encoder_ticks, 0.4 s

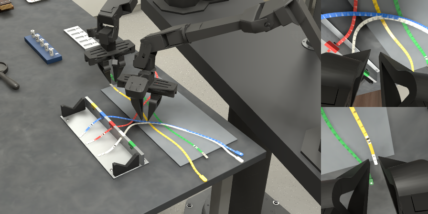R joints 43 51 56 0 74 124, 469 -93 34, -1 0 -100, 99 15 -1, 16. L joints 42 37 77 -11 66 96, 463 163 66, 13 13 -98, -76 65 -2, 16. Camera 842 1137 859, -32 -74 -59, -92 39 1
2533,2626,2683,2049,2888,3455,16,2521,2466,2919,1917,2804,3138,16

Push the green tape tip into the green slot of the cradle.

2533,2626,2683,2049,2888,3455,16,2447,2278,3227,2003,2698,3425,16
